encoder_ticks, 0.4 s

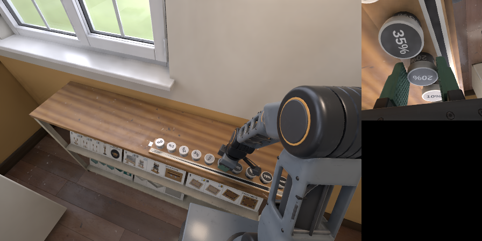R joints -12 22 135 19 20 -80, 374 90 53, 4 12 -99, -96 27 0, 40. Torso joints 455. Base. Camera 14 186 718, 62 16 -77, 25 -97 0
1909,2297,3587,2266,2278,1135,40,455,0,0,2048

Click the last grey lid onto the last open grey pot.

1909,2297,3588,2266,2277,1136,58,455,0,0,2048
